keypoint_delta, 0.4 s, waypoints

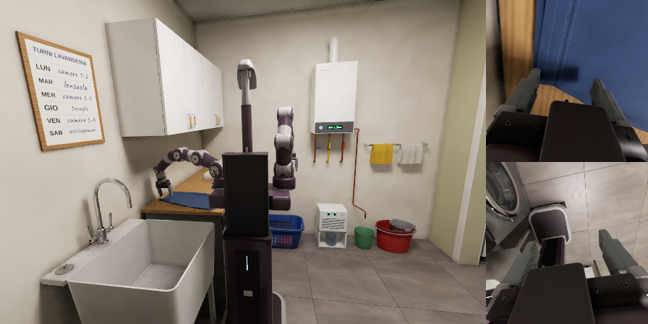R 309 360 1489, 1 100 1, 99 0 -15, 94. L -613 554 1600, 6 97 22, 98 -1 -21, 79. Base. Camera 1484, -1 19 98, 100 3 0

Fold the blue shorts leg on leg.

R500500500 L488504519485482571497489515
